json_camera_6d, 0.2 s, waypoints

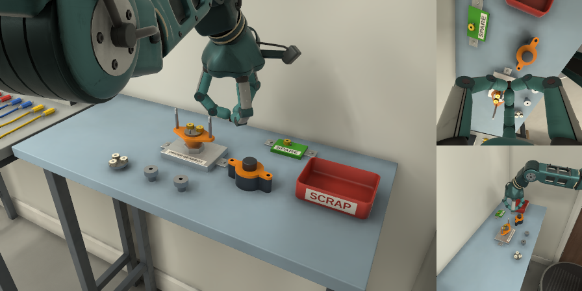R 26 -46 630, 3 83 56, -66 44 -61, 8, tips 0 -12 136, 11 6 136, -11 6 136. Base. Camera 393, -1 -85 -52
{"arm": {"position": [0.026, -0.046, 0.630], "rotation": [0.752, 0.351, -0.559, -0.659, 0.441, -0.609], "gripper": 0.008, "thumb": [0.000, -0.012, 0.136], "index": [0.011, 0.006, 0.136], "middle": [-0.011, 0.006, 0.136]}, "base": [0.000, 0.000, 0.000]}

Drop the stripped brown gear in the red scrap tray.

{"arm": {"position": [0.117, -0.025, 0.594], "rotation": [0.348, 0.496, -0.796, -0.937, 0.206, -0.281], "gripper": 0.000, "thumb": [0.000, -0.011, 0.134], "index": [0.007, 0.003, 0.133], "middle": [-0.007, 0.003, 0.133]}, "base": [-0.001, 0.000, 0.000]}
